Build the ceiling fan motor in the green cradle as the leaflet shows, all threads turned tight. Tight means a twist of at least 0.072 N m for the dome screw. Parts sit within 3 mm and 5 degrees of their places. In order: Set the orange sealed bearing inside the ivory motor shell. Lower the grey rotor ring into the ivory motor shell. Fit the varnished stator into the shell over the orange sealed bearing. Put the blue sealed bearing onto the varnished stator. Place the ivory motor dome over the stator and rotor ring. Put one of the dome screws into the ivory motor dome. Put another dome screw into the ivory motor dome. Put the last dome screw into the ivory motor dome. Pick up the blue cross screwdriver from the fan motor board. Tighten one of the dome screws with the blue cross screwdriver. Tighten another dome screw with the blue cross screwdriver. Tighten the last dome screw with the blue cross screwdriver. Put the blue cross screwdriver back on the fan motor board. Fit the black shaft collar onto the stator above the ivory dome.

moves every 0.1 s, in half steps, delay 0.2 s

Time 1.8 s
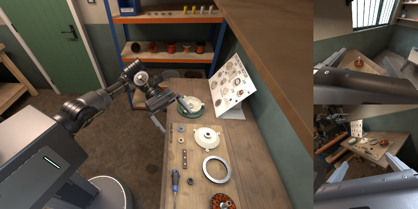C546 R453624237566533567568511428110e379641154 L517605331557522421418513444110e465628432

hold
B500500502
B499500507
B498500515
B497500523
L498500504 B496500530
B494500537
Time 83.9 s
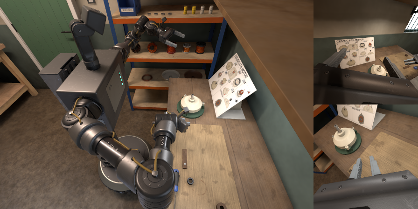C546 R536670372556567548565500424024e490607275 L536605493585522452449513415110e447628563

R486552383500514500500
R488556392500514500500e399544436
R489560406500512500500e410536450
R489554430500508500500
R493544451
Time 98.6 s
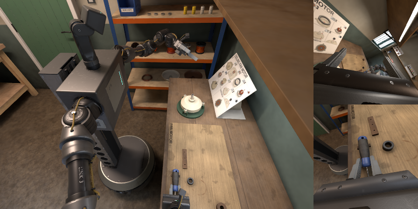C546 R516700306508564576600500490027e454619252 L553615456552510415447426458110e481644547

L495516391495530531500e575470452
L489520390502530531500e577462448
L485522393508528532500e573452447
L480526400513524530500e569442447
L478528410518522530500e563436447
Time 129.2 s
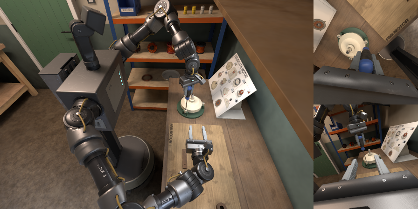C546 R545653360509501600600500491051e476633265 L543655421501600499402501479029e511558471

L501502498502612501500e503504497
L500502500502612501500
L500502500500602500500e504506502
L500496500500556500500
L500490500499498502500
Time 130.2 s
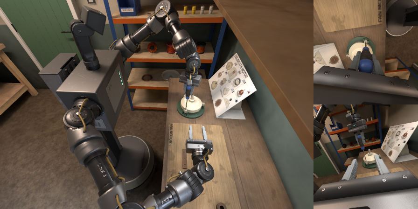C546 R545653360509501600600500491051e476633265 L543653421500600500404500527029e513561473

L498500499500386500500
L498500499500384500500e508512506
L500500500500382500500e504506502
L500498500500384500500
L498498499500386500500
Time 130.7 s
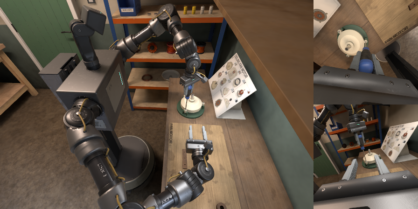C546 R545653360509501600600500491051e476633265 L543653421500600500429500429029e516565475

L498500499500384500500e504506502
L500500500501382498500e498498499
L498498499501384498500
L498498499500384500500e500498500
L500500500498386499500e498496499
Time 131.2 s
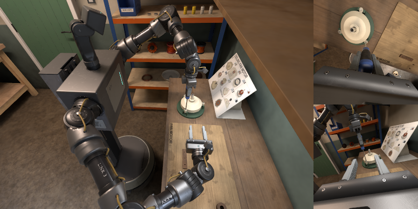C546 R545653360509501600600500491051e476633265 L543653421501600501526500403029e517567475

L500500500500384500500e497494497
L500500500500384500500e499500497
L501498498500382500500
L500500500498384499500e500500500
L500500500498384499500e499498502
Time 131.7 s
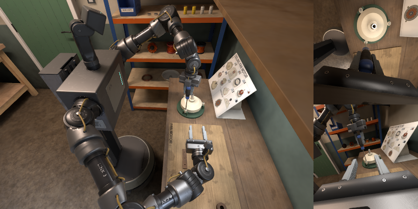C546 R545653360509501600600500491051e476633265 L543653421501600501596500473029e517567475

L500498500500382500500e498496499
L500500500499388502500e500500500
L500506500499416502500
L500512500500450500500
L499508502500478500500
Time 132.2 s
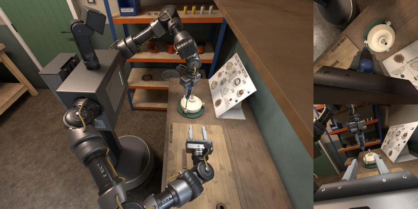C546 R545653360509501600600500491051e476633265 L543654421500600500578500563029e517567475

L499504502
L499502502500500500500
hold
hold
L500502500500544500500e493488495
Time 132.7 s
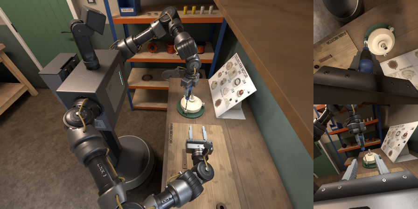C546 R545653360509501600600500491051e476633265 L543655421500600500571500570029e518569476

L498502499500590500500
L498502499502612501500
L498502499502614501500
L499502502502612501500e489480491
L499502502500610500500
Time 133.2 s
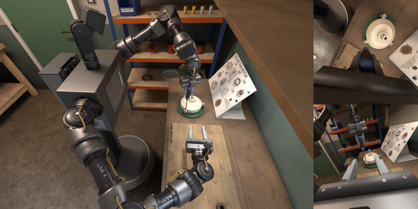C546 R545653360509501600600500491051e476633265 L543655421500600500600500507029e516565474

L499502502500610500500
L497502501502612501500e486480487
L500502500502612501500
L500502500502612501500
L499502502502612501500
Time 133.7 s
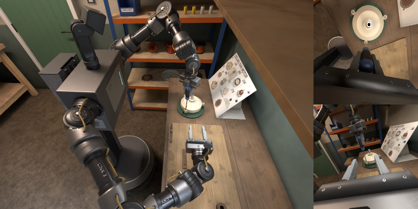C546 R545653360509501600600500491051e476633265 L543655421501600500560500420029e512560472

L499502502500612500500e495492496
L499502502500612500500
L499502502500612500500e502502501
L500502500502612501500
L502502501502612501500e505508504
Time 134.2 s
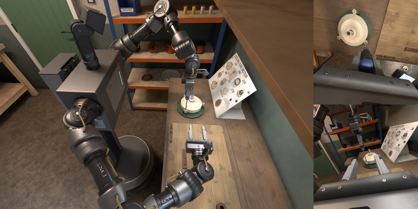C546 R545653360509501600600500491051e476633265 L543655421501600500465500406029e511558471

L502502501500612500500
L501502503500610500500e503504503
L502502501500610500500
L500502500500610500500e504506502
L500502500502612501500
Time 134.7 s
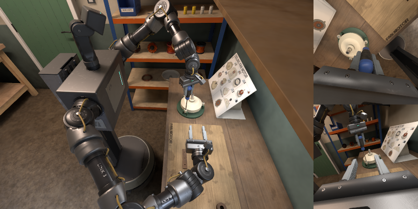C546 R545653360509501600600500491051e476633265 L543655421501600499402501480029e511558471

L500502500502610501500e503502499
L502502501499610502500e506506502
L500502500499602502500
L500496500
L498490499500498500500
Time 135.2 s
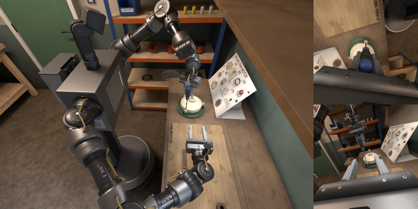C546 R545653360509501600600500491051e476633265 L543655421500600499428501570029e511558471

L500488500500442500500
L500494500500404500500
L499498502500388500500
L499500502500386500500
L500500500500384500500
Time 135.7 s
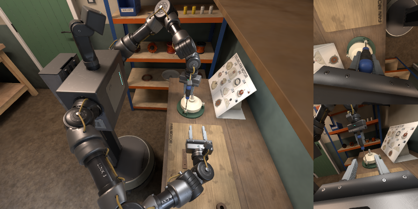C546 R545653360509501600600500491051e476633265 L543653421501600500403501526029e512560473

L500500500500382500500
L497500501500384500500
L497500501498386499500e506510507
L500498500498384499500
L498498499500382500500e506508502
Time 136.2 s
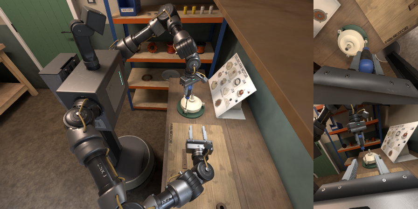C546 R545653360509501600600500491051e476633265 L543654421501600500428500430029e516565475

L498500499500384500500
L498500499500384500500e503506499
L500500500500384500500e499500497
L500498500500384500500
L500498500500384500500e499498497
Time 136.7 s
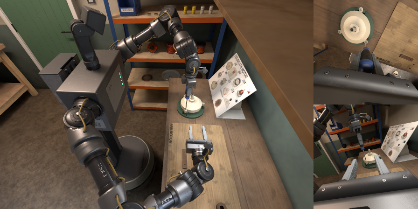C546 R545653360509501600600500491051e476633265 L543653421501600500525500403029e517567476

L500500500500384500500e499498497
L501500498500384500500e499496497
L501500498498384499500e500498500
L500498500498384499500
L499498502500382500500e500500500
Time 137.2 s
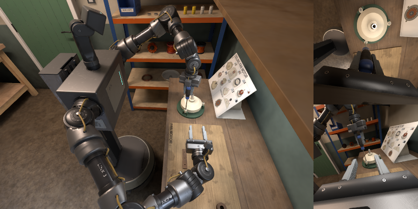C546 R545653360509501600600500491051e476633265 L543653421501600500596500473029e517567475

L500500500499382502500e499500497
L500500500500388500500e499498497
L500506500500418500500e498498499
L500510500500450500500
L500510500500478500500
